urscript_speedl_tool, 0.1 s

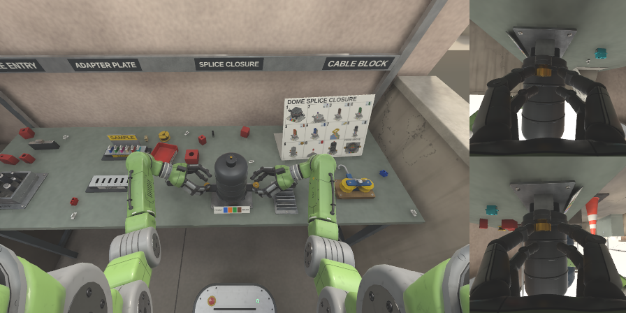R 88 692 393, -85 53 -1, 1 0 -100, 35, tips 18 -28 148, 18 24 147, -18 23 147, -18 -24 147. L -115 694 406, 85 53 1, -1 1 100, 34, tips 18 23 147, 18 -27 147, -18 -24 146, -18 23 146. Base. Head 0 52. Camera 1600, 0 79 61, 100 0 0

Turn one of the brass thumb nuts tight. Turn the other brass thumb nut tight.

speedl(in_tool([0.005, -0.101, -0.010, 0.00, 0.00, 0.00]), a=5) # right
rq_move(194) # right
set_thumb([0.000, 0.000, 0.000]) # right
set_index([0.000, 0.000, 0.000]) # right
set_middle([0.000, 0.000, 0.000]) # right
set_ring([0.000, 0.000, 0.000]) # right
speedl(in_tool([0.002, -0.098, 0.000, 0.00, 0.00, 0.00]), a=5) # left
rq_move(193) # left
set_thumb([0.000, 0.000, 0.000]) # left
set_index([0.000, 0.000, 0.000]) # left
set_middle([0.000, 0.000, 0.000]) # left
set_ring([0.000, 0.000, 0.000]) # left
set_base([0.000, 0.000, 0.00])
set_head([0.00, 0.00])
